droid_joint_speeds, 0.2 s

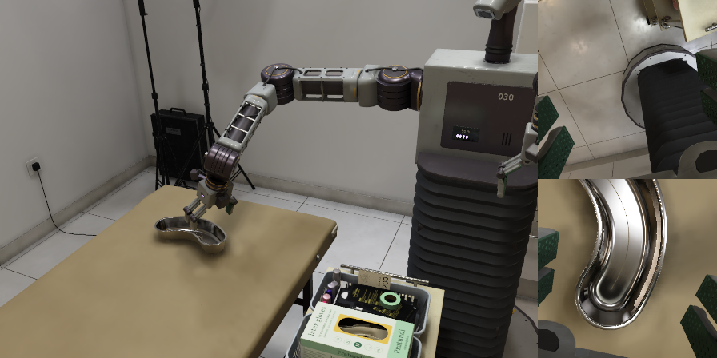R joints 73 89 -86 96 67 -91 123, 436 -681 824, -17 -39 -91, -92 40 0, 112. L joints 103 46 -80 115 -74 103 -108, 455 128 1065, 0 0 -100, 0 -100 0, 112. Torso joints 257. Camera 1483 61 1596, -79 -41 -46, -44 90 -4

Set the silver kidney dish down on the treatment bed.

[0.12, -0.03, 0.20, 0.16, 0.04, -0.37, 0.05, 0.00, 0.00, 0.00, 0.00, 0.00, 0.00, 0.00, 0.00, 0.00, 0.000]
